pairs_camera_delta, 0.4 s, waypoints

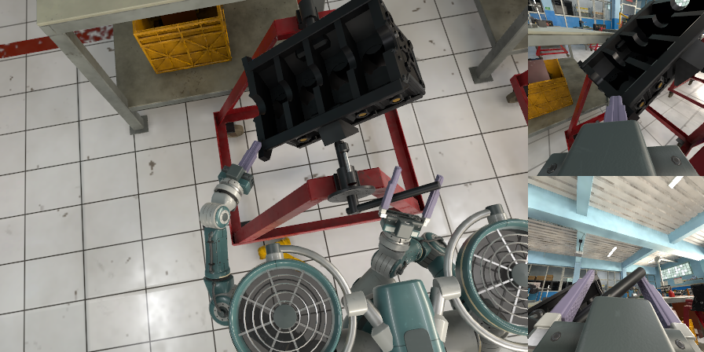R 334 2 892, 19 -90 -38, 98 21 -1, 80. L -21 -79 1093, 42 -76 50, 90 31 -29, 0. Camera 1690, -6 -29 -96

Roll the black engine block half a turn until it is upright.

R: position x=-21 y=-1 z=-23 rotation rx=+4.9 ry=+16.8 rz=-0.9 | L: position x=+21 y=+8 z=+40 rotation rx=-3.7 ry=-0.5 rz=+2.4
